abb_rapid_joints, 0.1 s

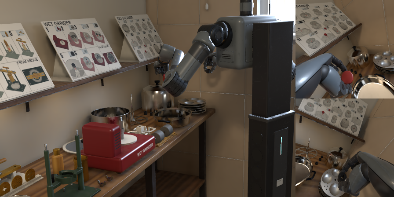R joints -5 34 -15 139 23 -70 32, 486 -171 1089, 15 25 -95, 97 14 19, 10, tips 17 26 123, 25 60 125, 6 44 68, -13 41 61. L joints -3 48 -19 139 25 -63 43, 494 171 1088, 16 -25 -95, -97 15 -20, 15, tips 16 -22 123, 25 -63 125, 6 -45 63, -13 -42 57. Torso joints 798. Base. Camera -1253 1537 1473, 79 -57 -22, -59 -81 -4
T_ROB_R: MoveAbsJ [-5.2,34.2,-14.8,139.5,23.1,-70.5,32.4], vmax, fine, tool0;
T_ROB_R: g_MoveTo 9.6;
T_ROB_R: Set_thumb [16.6,26.1,123.1];
T_ROB_R: Set_index [24.7,60.4,125.3];
T_ROB_R: Set_middle [5.6,44.0,68.3];
T_ROB_R: Set_ring [-13.3,40.9,60.6];
T_ROB_L: MoveAbsJ [-2.7,47.6,-18.9,138.6,25.0,-62.8,42.8], vmax, fine, tool0;
T_ROB_L: g_MoveTo 15.3;
T_ROB_L: Set_thumb [16.2,-22.5,123.3];
T_ROB_L: Set_index [25.0,-63.2,124.6];
T_ROB_L: Set_middle [5.6,-45.3,62.8];
T_ROB_L: Set_ring [-13.5,-41.7,56.6];
Set_torso [798.2];
Set_base [0.0,0.0,0.0];

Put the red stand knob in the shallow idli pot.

T_ROB_R: MoveAbsJ [-5.4,34.2,-14.7,139.6,23.1,-70.4,32.4], vmax, fine, tool0;
T_ROB_R: g_MoveTo 0.0;
T_ROB_R: Set_thumb [17.2,30.1,122.2];
T_ROB_R: Set_index [24.7,56.0,124.0];
T_ROB_R: Set_middle [5.6,44.0,68.0];
T_ROB_R: Set_ring [-13.5,41.4,60.2];
T_ROB_L: MoveAbsJ [-2.7,47.5,-18.9,138.7,24.8,-62.9,42.9], vmax, fine, tool0;
T_ROB_L: g_MoveTo 0.1;
T_ROB_L: Set_thumb [18.3,-31.5,121.5];
T_ROB_L: Set_index [24.2,-54.5,122.1];
T_ROB_L: Set_middle [5.6,-45.4,62.8];
T_ROB_L: Set_ring [-13.3,-41.0,57.4];
Set_base [11.3,0.3,2.8];
